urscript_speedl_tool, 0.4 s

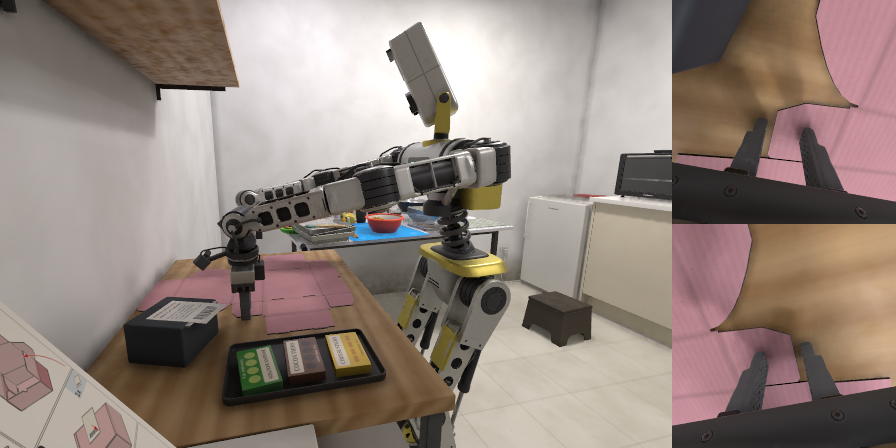R -288 337 1040, 2 99 -11, -23 11 97, 36. L -207 337 694, -3 99 11, -23 -11 97, 36. Base. Camera 1202, 0 20 98, 100 0 0

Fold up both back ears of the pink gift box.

speedl(in_tool([0.000, -0.028, -0.022, 0.00, 0.00, 0.00]), a=5) # right
rq_move(173) # right
speedl(in_tool([0.000, 0.028, -0.019, 0.00, 0.00, 0.00]), a=5) # left
rq_move(174) # left
set_base([0.000, 0.000, 0.000])
